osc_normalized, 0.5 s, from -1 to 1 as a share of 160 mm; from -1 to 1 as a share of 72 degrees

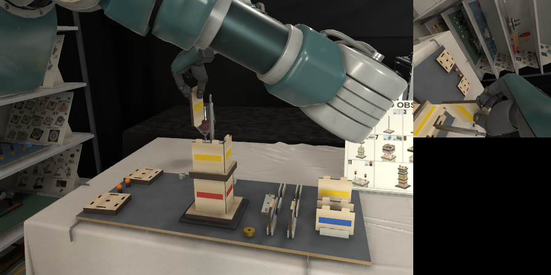R 489 -112 367, 50 3 -87, 1 100 3, 1, tips 15 38 124, 24 54 126, 6 55 125, -10 43 56, -22 41 51. Base. Camera -257 -405 498, 90 33 -29, 33 -94 -5

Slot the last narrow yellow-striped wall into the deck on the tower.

[0.355, 0.134, -0.462, 0.006, 0.001, -0.001, 0.99, 0.011, -0.005, 0.004, 0.000, -0.009, -0.002, 0.000, 0.000, 0.000, 0.000, 0.000, 0.000, 0.000, 0.000, 0.000, 0.000, 0.000, 0.000]
